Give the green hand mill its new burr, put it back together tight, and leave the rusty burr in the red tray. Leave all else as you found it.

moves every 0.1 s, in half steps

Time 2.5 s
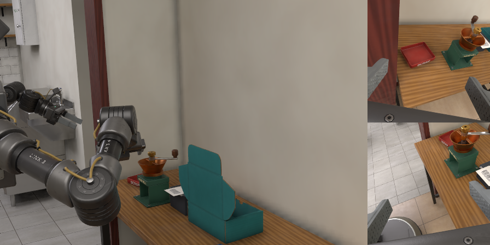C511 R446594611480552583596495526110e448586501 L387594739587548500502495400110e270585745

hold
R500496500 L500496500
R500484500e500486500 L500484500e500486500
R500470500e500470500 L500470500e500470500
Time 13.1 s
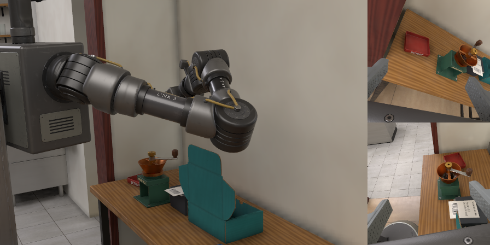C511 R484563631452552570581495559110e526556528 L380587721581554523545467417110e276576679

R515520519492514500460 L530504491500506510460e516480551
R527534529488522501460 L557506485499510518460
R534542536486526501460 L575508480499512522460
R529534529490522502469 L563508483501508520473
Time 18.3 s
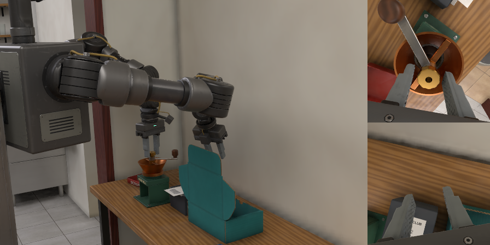C511 R524615673524591535582500443040e518549590 L464618694500600500436500424037e413516708

hold
hold
hold
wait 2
L500498500500454500500
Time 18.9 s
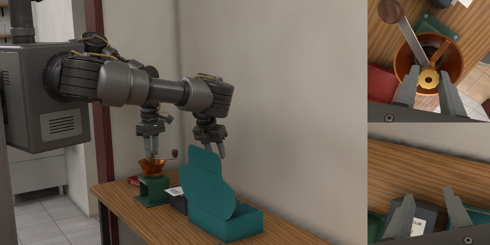C511 R524615673524591535582500443040e518549590 L464618694500600500436500424027e413516708

L500498500500408500500
L500498500500386500500
L500498500500386500500
L500498500500386500500e494520510
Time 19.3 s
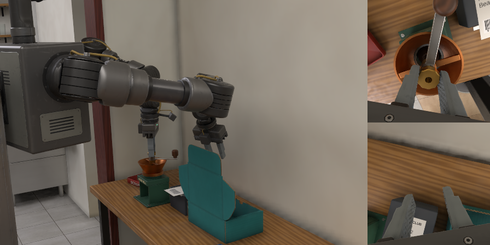C511 R524615673524591535582500443040e518549590 L464618695500600500504500400027e411522710

L500498500500386500500
L500498500500386500500e496512506
L500498498500384500500e498506504
L500498498500384500500e500492502
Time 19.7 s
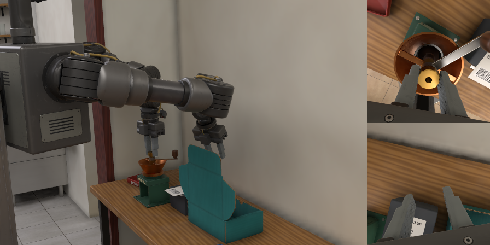C511 R524615673524591535582500443040e518549590 L464618695500600500569500428027e411525711

L500498498500386500500
L500498498500384500500e500498500
L502498498500384500500
L502498498500384500500e500498500
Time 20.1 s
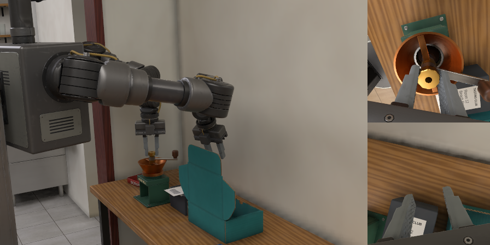C511 R524615673524591535582500443040e518549590 L464618695500600500599500513027e410525711

L502498498500384500500e502494500
L502498498500386500500e502490498
L502498498500384500500
L502498498500386500500e500500500
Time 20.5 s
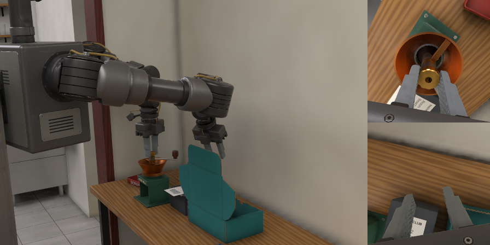C511 R524615673524591535582500443040e518549590 L464618695500600500556500583027e410525711

L502498498500386500500e502492496
L504498498500386500500e502494500
L504498500500386500500
L504498500500390500500e500502502
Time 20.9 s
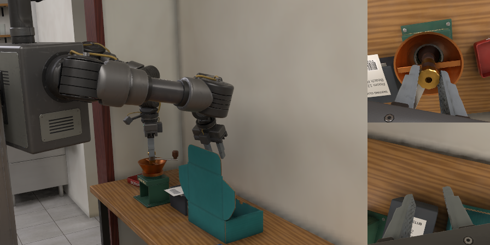C511 R524615673524591535582500443040e518549590 L464618694500600500476500597027e410525711

L504498500500404500500
L504498500500442500500
L504498500500478500500
hold
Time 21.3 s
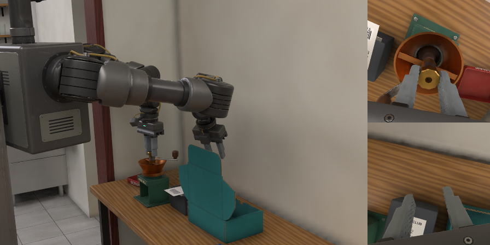C511 R524615673524591535582500443040e518549590 L464618694500600500436500577027e410526711

hold
L500500500500500500500
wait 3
L500500500500500500500
hold
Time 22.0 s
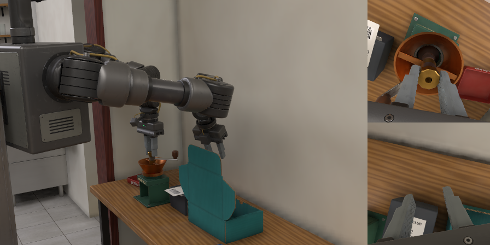C511 R524615673524591535582500443040e518549590 L464618694500600500435500576027e410526712

hold
hold
L500500500500500500511
hold
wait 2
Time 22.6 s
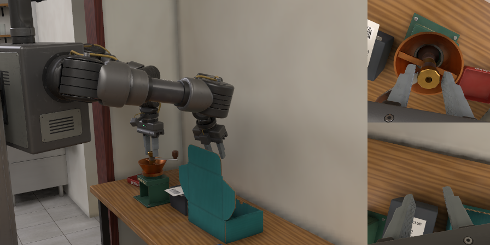C511 R524615673524591535582500443040e518549590 L464618694500600500435500576038e410526712

hold
L500498500500530500500
L502498500500576500500
L502498500500604500500
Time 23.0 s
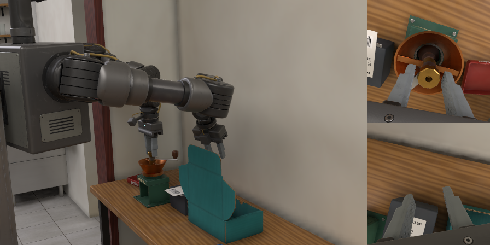C511 R524615673524591535582500443040e518549590 L464617694500600500456500590038e410525711

L500498500500614500500e506470492
L500500500500616500500
L500500500500614500500
L498500500500614500500e506470490
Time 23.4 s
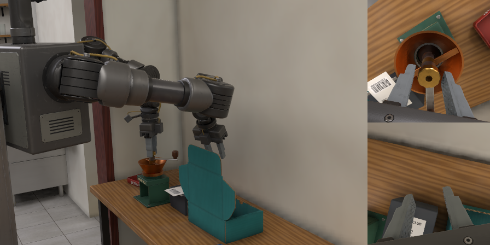C511 R524615673524591535582500443040e518549590 L464618694500600500537500593038e412519709

L500498500500614500500
L500498500500614500500
L500500500500614500500
L500500500500614500500e502484494
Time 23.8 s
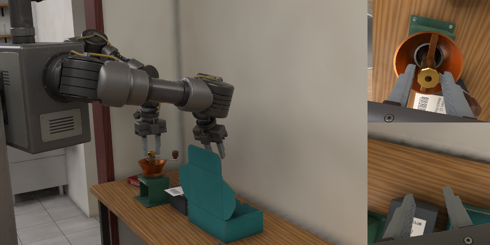C511 R524615673524591535582500443040e518549590 L464617695500600500593500536038e414514707

L500500500500616500500e500500500
L498500500500614500500e498508504
L498500500500614500500
L500500500500616500500e498500502
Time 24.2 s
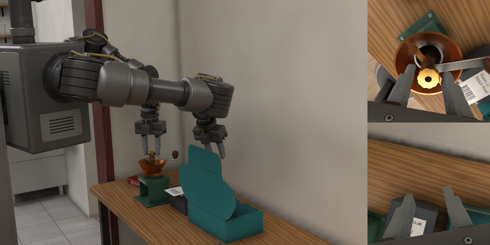C511 R524615673524591535582500443040e518549590 L464618695500600500589500454038e414513707

L500498500500614500500
L500500500500612500500e498500502
L500498500500616500500e498500502
L498500500500616500500e498500502
